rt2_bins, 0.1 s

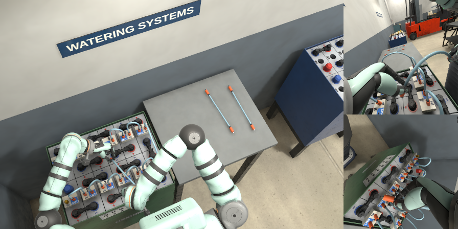R 340 36 1042, 27 -59 -76, 44 78 -44, 0, tips 13 33 105, 13 49 106, 6 38 52. L 499 78 1041, -45 -9 -89, -22 98 1, 0, tips 11 -31 105, 14 -47 106, 5 -38 52. Base. Camera -8 90 2394, 38 -22 -90, -47 -88 2

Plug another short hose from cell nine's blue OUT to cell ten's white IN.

0 128 128 128 128 128 128 255 128 128 128 128 128 128 128 128 128 128 128 128 128 128 128 255 128 128 128 128 128 128 128 128 128 128 136 128
